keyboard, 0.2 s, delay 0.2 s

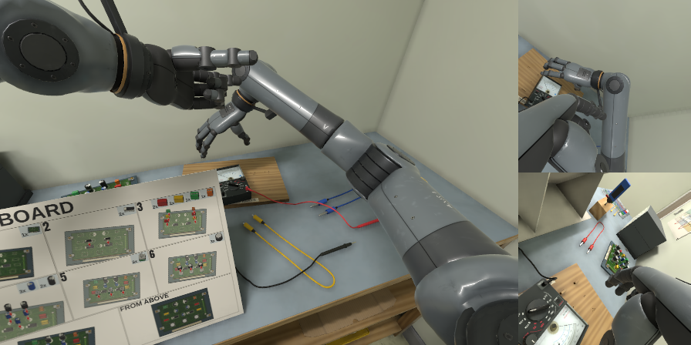R -101 363 568, -7 97 22, -93 1 -37, 96, tips 18 -21 117, 30 114 119, 6 115 120, -19 115 117. L -29 101 354, 97 9 23, 24 -58 -78, 71, tips 17 13 122, 29 -105 124, 6 -44 75, -13 -39 69. Base. Head -18 39. Camera 517, 0 63 78, 100 0 0

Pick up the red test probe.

R> x21 thumb 0 4 2 index 0 -5 2 middle 0 -41 -34 ring 4 -55 -35 L> x1
